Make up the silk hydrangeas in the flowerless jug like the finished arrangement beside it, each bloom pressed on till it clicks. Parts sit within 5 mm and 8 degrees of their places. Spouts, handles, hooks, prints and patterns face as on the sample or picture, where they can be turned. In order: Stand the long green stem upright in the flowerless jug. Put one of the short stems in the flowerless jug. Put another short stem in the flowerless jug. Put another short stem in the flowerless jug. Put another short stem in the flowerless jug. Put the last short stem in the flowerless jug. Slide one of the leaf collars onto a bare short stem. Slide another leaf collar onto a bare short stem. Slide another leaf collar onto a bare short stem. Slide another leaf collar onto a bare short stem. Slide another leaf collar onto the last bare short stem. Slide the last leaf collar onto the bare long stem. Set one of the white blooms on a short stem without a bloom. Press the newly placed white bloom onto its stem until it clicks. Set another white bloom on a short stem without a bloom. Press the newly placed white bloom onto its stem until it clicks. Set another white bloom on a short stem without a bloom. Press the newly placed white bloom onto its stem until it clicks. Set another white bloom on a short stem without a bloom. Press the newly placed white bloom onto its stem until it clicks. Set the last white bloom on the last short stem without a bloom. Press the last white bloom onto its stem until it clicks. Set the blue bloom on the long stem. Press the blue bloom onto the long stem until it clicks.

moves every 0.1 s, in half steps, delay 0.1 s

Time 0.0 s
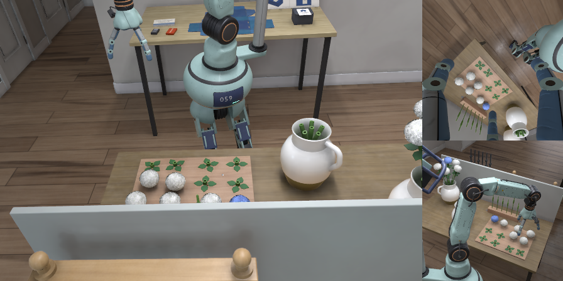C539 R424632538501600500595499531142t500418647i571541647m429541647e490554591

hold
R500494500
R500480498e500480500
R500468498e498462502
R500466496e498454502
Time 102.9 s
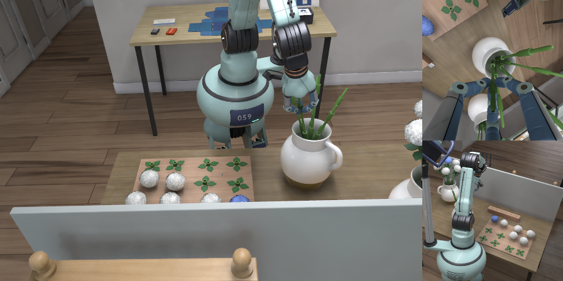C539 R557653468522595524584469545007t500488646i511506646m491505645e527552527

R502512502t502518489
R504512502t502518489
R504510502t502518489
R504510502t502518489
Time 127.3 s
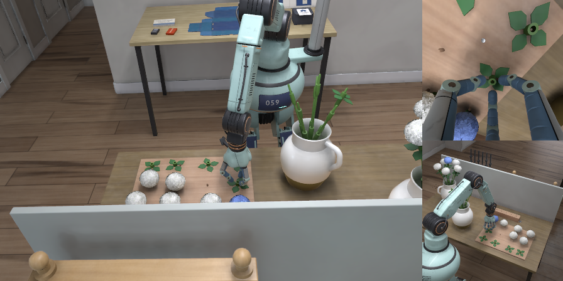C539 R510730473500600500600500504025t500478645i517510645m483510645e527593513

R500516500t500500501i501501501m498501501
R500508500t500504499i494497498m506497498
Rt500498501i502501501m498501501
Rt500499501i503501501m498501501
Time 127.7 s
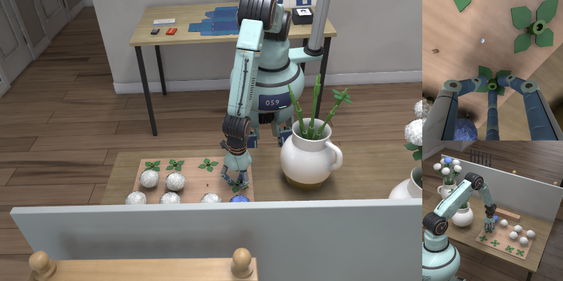C539 R510733473500600500600500504020t500480645i515509645m485509645e527595512

Rt500502501i499499502m501499502
Ri498499501m502499501
Rt500505500
Rt500505500i495498500m504498500
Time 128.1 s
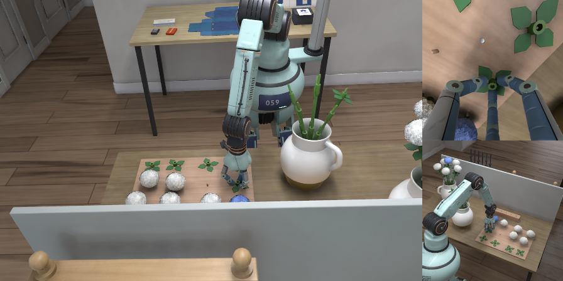C539 R510732473500600500600500504019t500482647i515508647m485508647e527595512

Rt500505500i496498500m504498500
Rt500505500i496498500m504498500
Rt500501500i499499500m501500500
Rt500506497i492495496m508495496
Rt500512493i485491490m515491490
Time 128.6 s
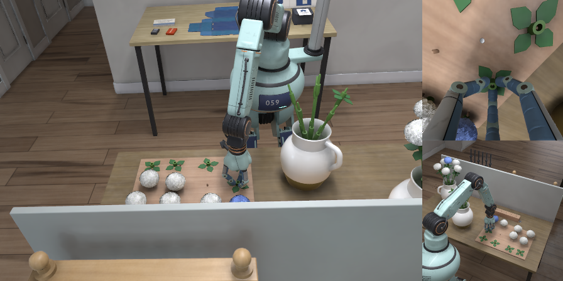C539 R510732473500600500600500504012t500486647i512507647m488507647e527595512

Rt500516491i480488486m520488486
hold
Ri482489488m518489488
hold
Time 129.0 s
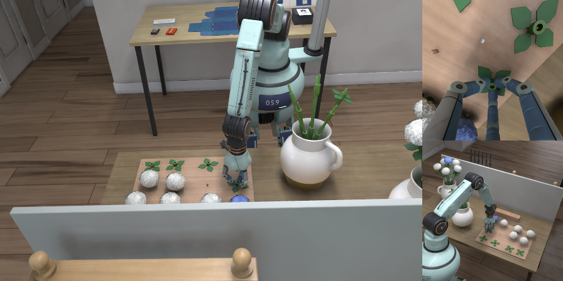C539 R510733473500600500600500504009t500487646i510507646m490507646e527595512

hold
R500498500
R500494500
R500488500
R500478500
R500470500
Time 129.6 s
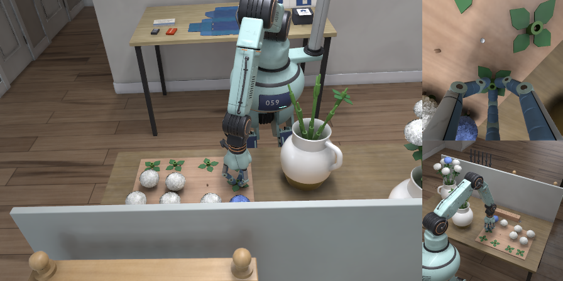C539 R510730473500600500600500504009t500487646i510507646m490507646e527593513

R500468500m517488488
R500470500
R500476500
R500484500
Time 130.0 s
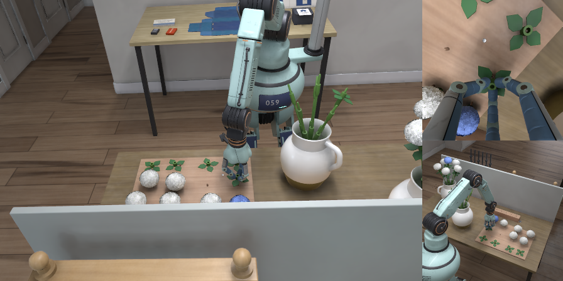C539 R510723473500600500600500504009t500487646i510507646m489507646e528588516

R500492500
hold
hold
R504488498500502502500i483488489
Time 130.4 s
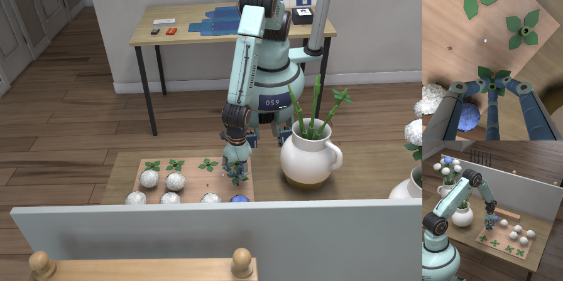C539 R510722473500600500600500504009t500487646i510507646m489507646e529587516

R510470497502504502500
R519444496504504504500
R525422495506508505500
R529406493507510507500
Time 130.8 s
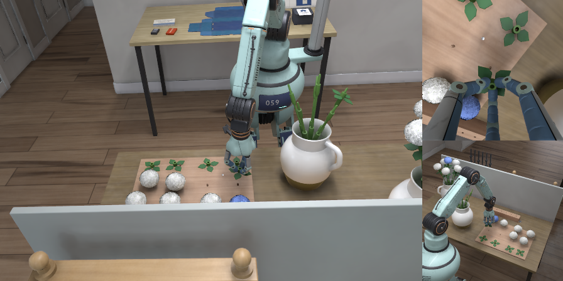C539 R513711472497600502600503499009t500487646i510506646m489507646e533580520

R531398491509510507500i483488488m516488489
R533394492509510507500
R533392492509512507500
R533396492507512507500
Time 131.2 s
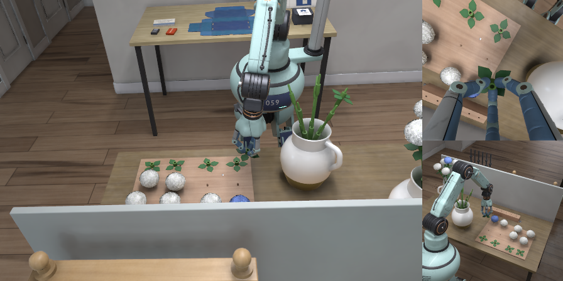C539 R520688471492599509599509492009t500487646i510506646m489506646e541569529

R533396490507510507500
R535394492507510507500
R535396492507510505500
R533398494508510501500
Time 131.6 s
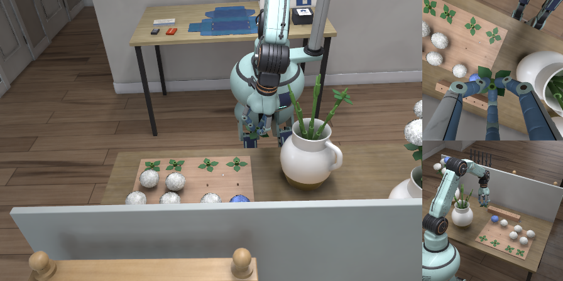C539 R528665469488598514598514485009t500487646i510506646m489506646e547562536

R535396492506512499500
R539400492504512496500
R546404489505510494500
R563420481506514497500
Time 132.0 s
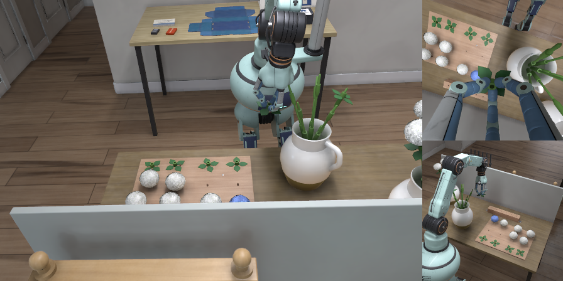C539 R536642468491598518596513477009t500487646i510506646m489506646e550559540

R582440473508518501500
R595470464509518507500
R601496459511518509500
R605510458511520511500
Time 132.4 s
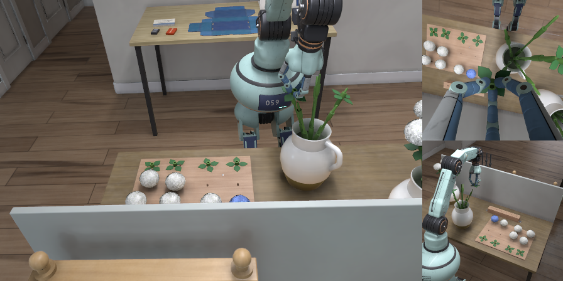C539 R556634461490596526592519465009t500487646i510506646m489506646e557566531

R603514457511518513500t500516491i484487489m516487489
R599514461509516511500
R586516466507516511500
R554520482505510507500
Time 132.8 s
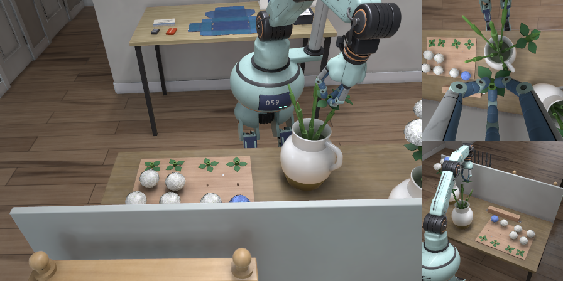C539 R577636453484593534584531455009t500487646i510506646m489506646e568584517

R525526497504506502500
R506516503500502500500
hold
hold
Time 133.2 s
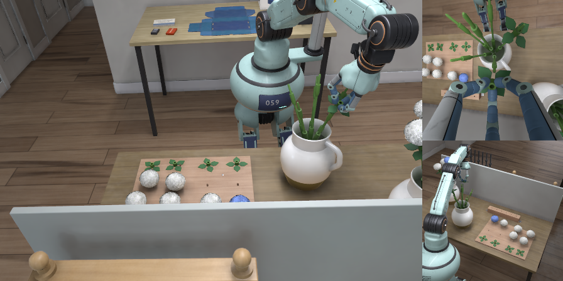C539 R580639453484592535583532454009t500487646i510506646m489506646e570586515

hold
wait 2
R500502502
R502502504
R501504506
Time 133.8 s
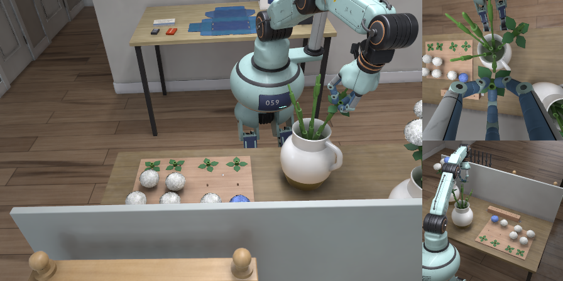C539 R580639453484592535583532454009t500487646i510506646m489506646e570586515

R501504508
R501504510
R503502510
R503502510
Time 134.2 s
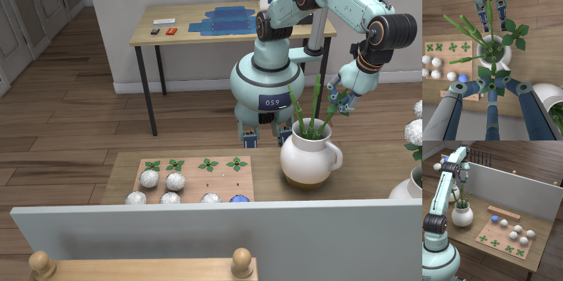C539 R580640455484592535583532454009t500487646i510506646m489506646e570583517

R501504510
R501504508
R501506508i485487489m515487490
R499508506
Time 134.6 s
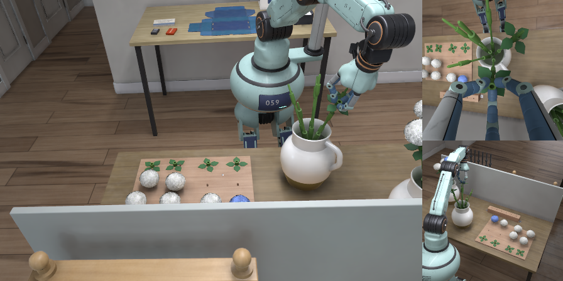C539 R581641457484592535583532454009t500487646i510506646m489506646e569580519

R498510504
R498510502
R500510504
R500510504
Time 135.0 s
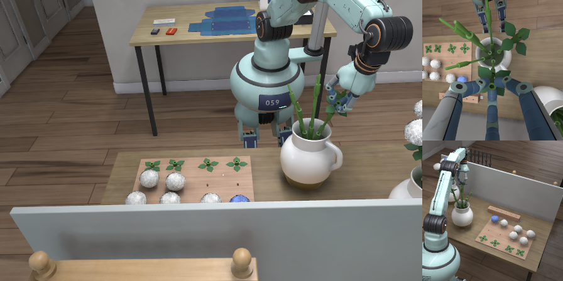C539 R580643458484592535583532454009t500486646i511505646m489506646e569579520

R500508504
R498510504
R498510504
R498510504
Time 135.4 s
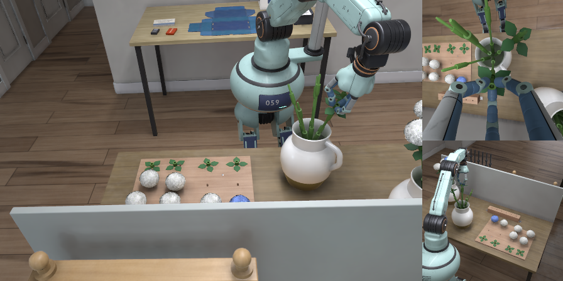C539 R580645459484592535583532454009t500486646i511505646m489506646e569579521

R500510504
R500510504
R498510504
R498510502
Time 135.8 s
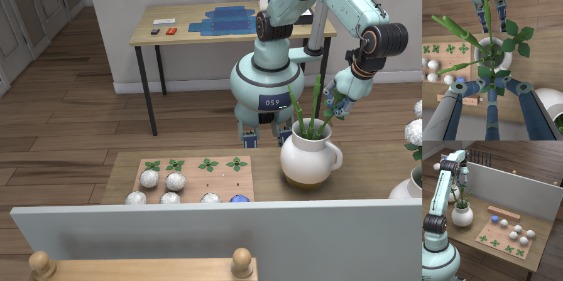C539 R580648460484592535583532454009t500486646i511505646m489506646e569578521

R498510502
R500510504
R499508506
R500506504
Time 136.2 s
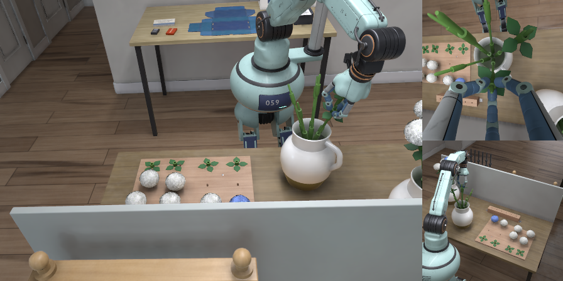C539 R579650461484592535583532454009t500486646i511505646m489506646e569577521

R500500498
hold
hold
hold
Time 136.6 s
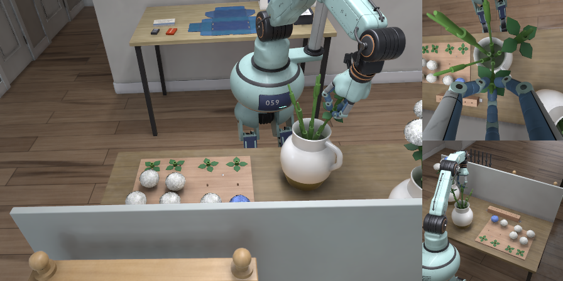C539 R579650460484592535583532454009t500486646i511505646m489506646e569578521

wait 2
Rt500509495i492494495m508493495
Rt500500499i499500500m501500500
Rt500498500i502501500m498501500
Rt500496500i504502500m496502500
Rt500492500i508505500m492505500
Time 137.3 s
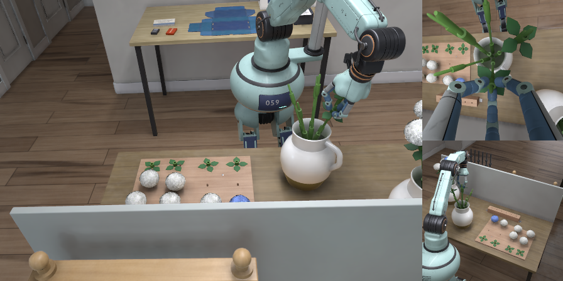C539 R579649460484592535583532454013t500484646i512506646m488507646e569578521

R500500498t500491500i509506500m491506500
R500498498t500495500i506504500m493504500
Rm497502500
R500498500
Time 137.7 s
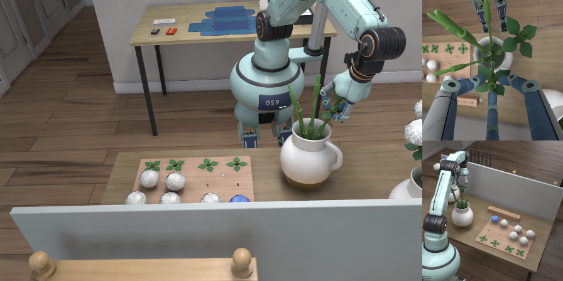C539 R579649460484592535583532454031t500476646i520511646m480512646e569578521

R500498500
hold
hold
R502488496
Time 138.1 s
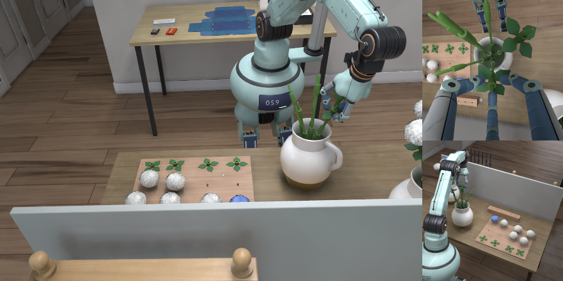C539 R579649460484592535583532454031t500476646i520511646m479512646e569578521

R503474490
R506460485
R500450484500502500500
R466454496496506500500
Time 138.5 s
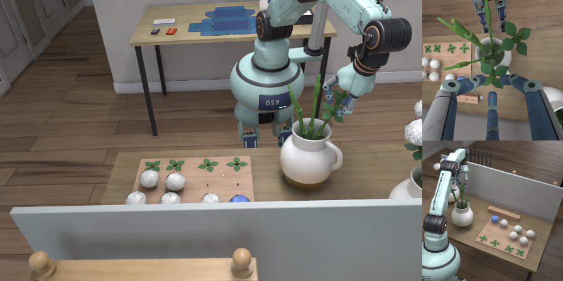C539 R580641457484592535582532453031t500476646i520511646m479512646e569580519

R428466514494508499500
R404476527492510501500
R400486533490512501500
R401492535490512501500
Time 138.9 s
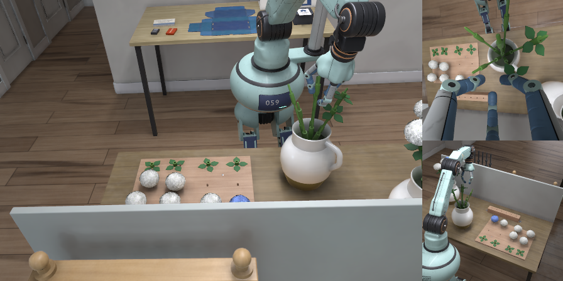C539 R562636462487594531579529445031t500476646i520512646m479512646e560569528

R399500537490512501500i501501500
R403514537490514501500
R407530542488514501500
R421552543488514501500
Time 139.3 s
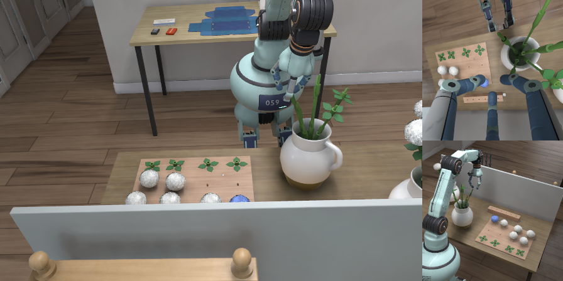C539 R541639470490597524573524435032t500476646i521512646m479512646e551559539

R433568543490514501500t500499500m499501500
R447582540490514499500
R459590538490512499500
R465594538490512501500
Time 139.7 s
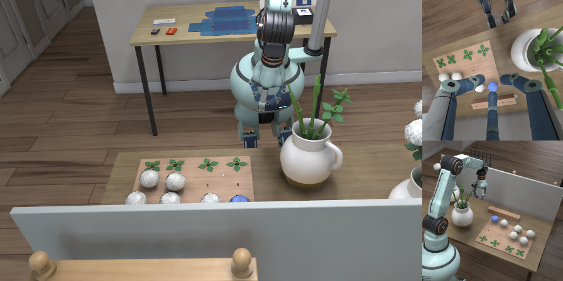C539 R529656478493598517566518427033t500475646i521512646m479512646e547556544

R470594537490512499500i501500500
R472594537490512499500
R470596537492512499500
R469596539492514499500
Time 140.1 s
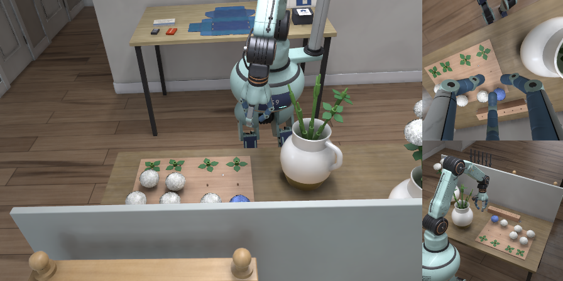C539 R522677486495599511559512420034t500475646i522512646m478513646e543558542

R470596537490514497500
R470594537490512497500
R470596537492512499500t500499500m499500500
R472596537492512499500
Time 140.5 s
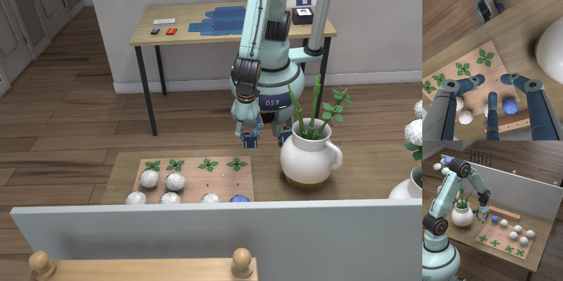C539 R515698494498600505550506414034t500475646i522512646m478513646e536564535

R472594535490512497500
R477586530492510497500
R484578520496506500500
R493558509498502500500
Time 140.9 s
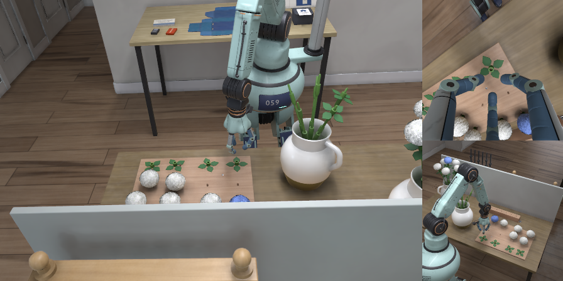C539 R510717500500600501544501410035t500474646i522512646m478513646e528574527

R498538504
R500518500
hold
hold
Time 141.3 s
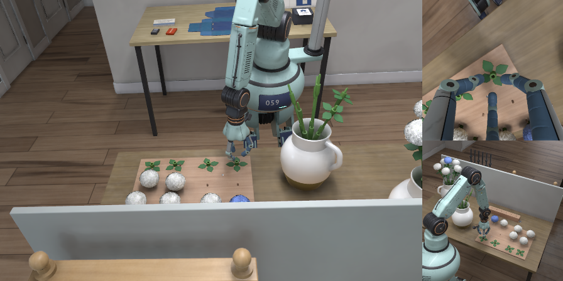C539 R510723500500600500544500410035t500474646i522512646m478513646e526578524

hold
R500504500t500502499i498499499m502499499
R500512500t500506498i493496498m507496498
R500520498t500502499i498499499m503499499
R500526498t500506498i493496497m508496497
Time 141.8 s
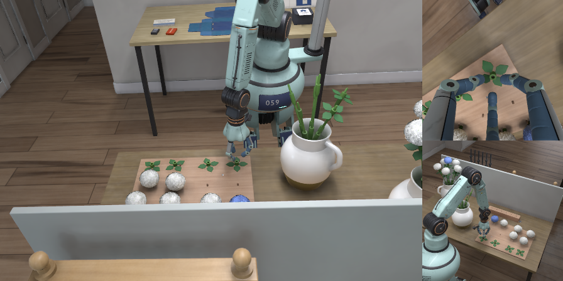C539 R510724500500600500544500410028t500478645i519511645m481511645e525580523

R500530500t500499501i501501501m500500501
R500530500t500504499i495497498m505497498
R500524500t500498502i502501502m498501502
R500516500t500505499i494497498m506496498
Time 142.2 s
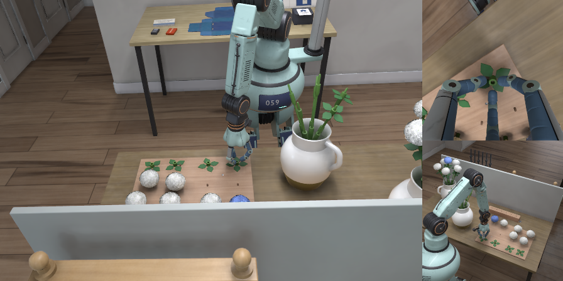C539 R510731500500600500544500410022t500480645i516509644m484509644e524585519

Rt500499501i501501501m499500501
Rt500507498i492496497m508495497
Rt500497502i504503503m495503503
Rt500502502i501500503m500500503
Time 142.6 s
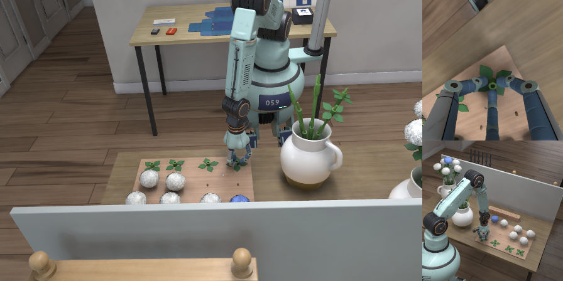C539 R510732500500600500544500410015t500483645i513508644m487507644e524586519

Rt500501502i505503503m495503503
Rt500504500
Rt500506500
Rt500506500
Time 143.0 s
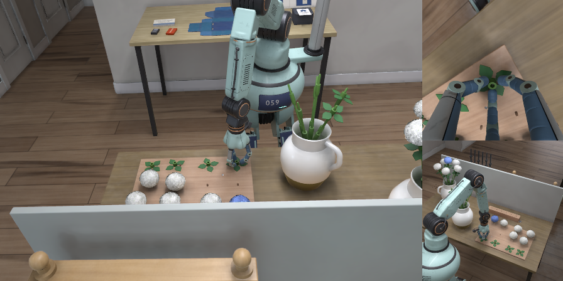C539 R510732500500600500544500410021t500484647i517510647m483509647e524586519

Rt500503500i499499500m502499500
Rt500503498i493496497m508496497
Rt500508495i486492493m515492493
Rt500514491i480489488m520489488
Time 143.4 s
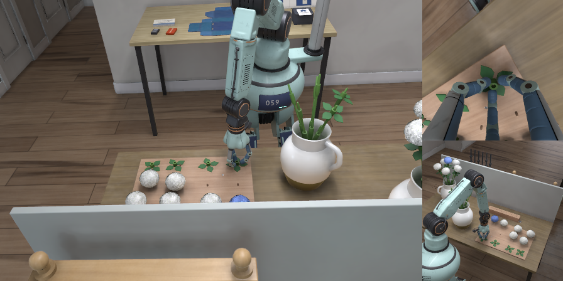C539 R510732500500600500544500410014t500488646i514508646m486508646e524586519

Rt500514492i483490490m518490489
hold
Rm518490489
R500500498i485492492
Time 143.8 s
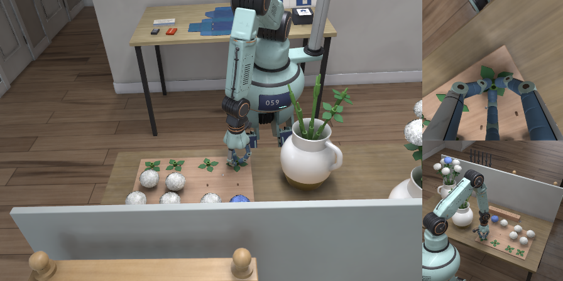C539 R510732500500600500544500410010t500490645i512506644m487507645e524586519

hold
R500498498
R500492498
R500484500
